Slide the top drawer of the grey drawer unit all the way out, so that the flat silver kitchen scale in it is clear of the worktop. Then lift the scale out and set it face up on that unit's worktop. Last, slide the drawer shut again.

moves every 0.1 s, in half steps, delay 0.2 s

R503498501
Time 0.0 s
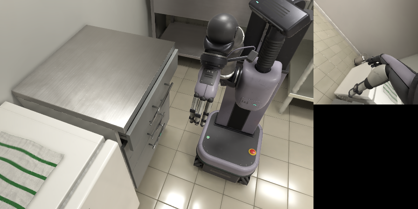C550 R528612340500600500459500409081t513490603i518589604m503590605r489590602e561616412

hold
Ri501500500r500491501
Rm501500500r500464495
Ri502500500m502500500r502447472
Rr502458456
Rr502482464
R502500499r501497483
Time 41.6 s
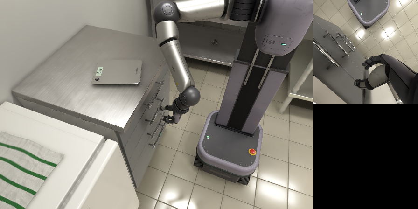C550 R499680388418547534543588483043t512512605i520567606m505567605r492534556e505592429

hold
hold
hold
hold
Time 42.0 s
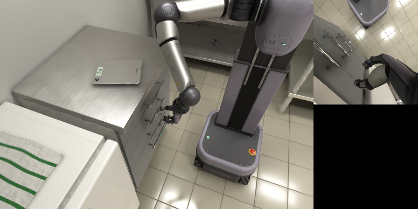C550 R499680388418547534543588483043t512512605i520567606m505567605r492534556e505592429

hold
hold
hold
hold
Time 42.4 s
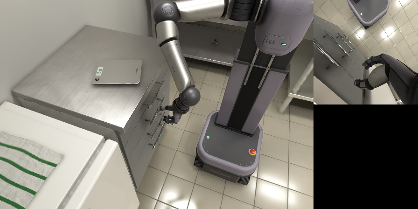C550 R499680388418547534543588483043t512512605i520567606m505567605r492534556e505592429

done
